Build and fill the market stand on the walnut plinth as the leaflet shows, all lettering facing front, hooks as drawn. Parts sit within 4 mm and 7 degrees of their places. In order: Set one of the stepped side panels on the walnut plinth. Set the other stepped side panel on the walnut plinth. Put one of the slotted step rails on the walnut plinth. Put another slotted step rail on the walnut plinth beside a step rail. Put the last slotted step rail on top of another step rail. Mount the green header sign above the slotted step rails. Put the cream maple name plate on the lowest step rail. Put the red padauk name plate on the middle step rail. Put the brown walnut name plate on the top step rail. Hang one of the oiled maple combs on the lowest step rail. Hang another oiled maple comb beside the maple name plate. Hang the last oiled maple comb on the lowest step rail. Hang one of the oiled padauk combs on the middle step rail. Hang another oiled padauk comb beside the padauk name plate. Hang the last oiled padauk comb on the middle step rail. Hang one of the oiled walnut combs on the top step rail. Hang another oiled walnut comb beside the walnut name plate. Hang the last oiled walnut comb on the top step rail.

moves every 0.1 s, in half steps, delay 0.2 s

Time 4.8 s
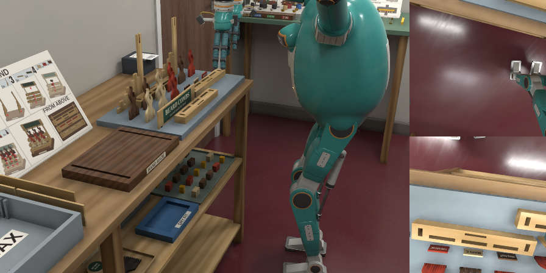C526 R528630735500600501479501402126t500425646i512574647m488574647e548584806 L513614632499600500521500598126t500575645i512426647m488426647e584559610

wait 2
L500500500500498500500
L501500497502496499500
L501500497503494501500
L501500497503492501500
L501500497504490500500
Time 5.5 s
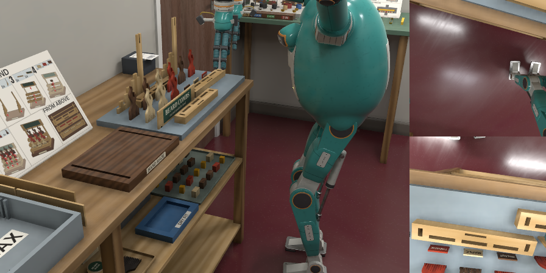C526 R528630735500600501479501402126t500425646i512574647m488574647e548584806 L513614631499600501518499598126t500575645i512426647m488426647e585559610

L500500496504488500500e503510492
L500500496504488500500
L502502495506486500500e504514490
L503502497508482499500e504518488
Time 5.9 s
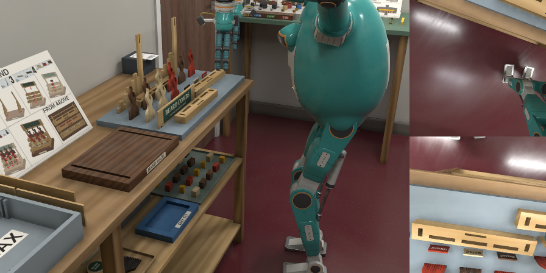C526 R528630735500600501479501402126t500425646i512574647m488574647e548584806 L513614631498600504510496599126t500575645i512426647m488426647e586561609

L501502497508482499500e502516490
L500504500508480499500e501516491
L499506503510480498500e500518489
L498504505510480498500e498518490
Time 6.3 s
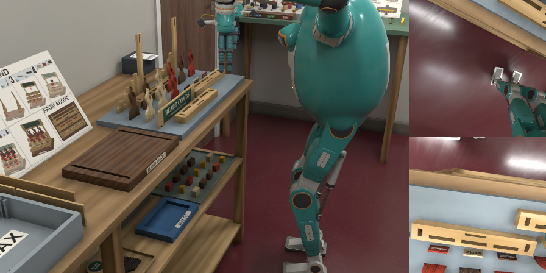C526 R528630735500600501479501402126t500425646i512574647m488574647e548585806 L513614630498599511496489599126t500575645i512426647m488426647e586564606

L497504508509478496500
L494508511511478495500e492522492
L495506513511478495500e488524492
L494504518512480493500
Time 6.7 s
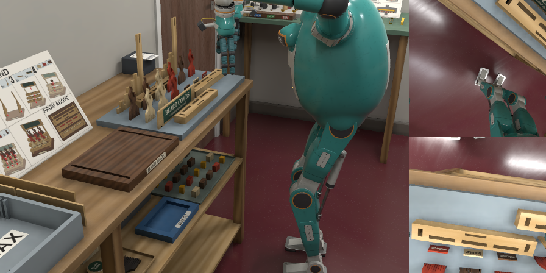C526 R528630735500600501479501402126t500425646i512574647m488574647e548585806 L512615632498598518480482596126t500575645i512426647m488426647e585568604

L493504520510480492500
L490504524510480492500
L490502528510482492500
L489500531507482491500e477514501
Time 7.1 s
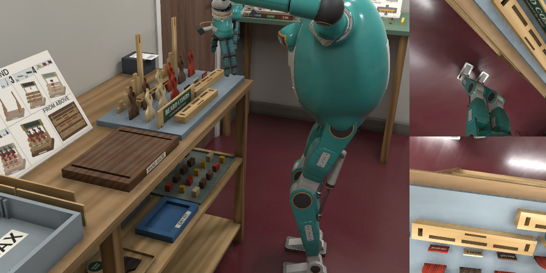C526 R528630735500600501479501402126t500425646i512574647m488574647e548584806 L511616637500597526464476590126t500575645i512426647m488426647e582572603

L490496532506482489500e474508504
L489494537506484489500e473504507
L491488536502484490500e473500509
L491494536502484488500e470498512
